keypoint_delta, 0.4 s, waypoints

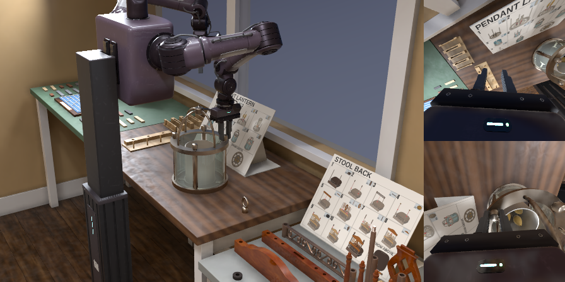R 51 786 1955, 0 100 0, -83 0 -56, 22. L -51 624 2357, 0 100 0, 6 0 -100, 32. Base. Camera 990, 0 38 92, 100 0 0

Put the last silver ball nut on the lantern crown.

R500501500483501469515501530 L500500500500500500500500500 B500500500
